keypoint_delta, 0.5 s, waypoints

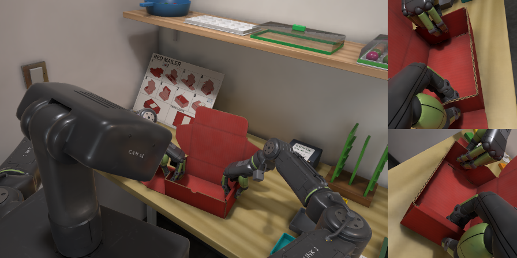R 163 668 755, 0 100 0, -87 0 49, 3, tips 16 36 123, 25 54 124, 7 54 123, -10 43 56, -22 42 51. L -38 673 823, -4 98 -18, -99 -2 14, 0, tips 12 -40 123, 22 -49 124, 6 -53 125, -11 -43 56, -22 -42 51. Base. Camera 715, 3 50 87, 100 -6 0

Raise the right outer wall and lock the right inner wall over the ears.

R499497500497500502505500498t505537480i495483492m498484491r500500500l500500500 L500500500501501500501501500t510460476i496518489m498520487r500500500l500500500 B500500500
